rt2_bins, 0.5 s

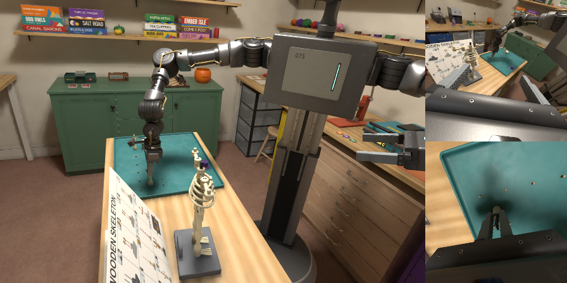R 433 -545 75, 8 -8 -99, -71 -71 0, 15. L 526 183 467, -13 -95 -28, -99 13 0, 110. Base. Camera 1179 77 726, -81 -36 -45, -44 89 8

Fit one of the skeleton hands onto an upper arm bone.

0 128 129 165 126 126 128 205 128 128 128 128 128 128 0 128 128 128
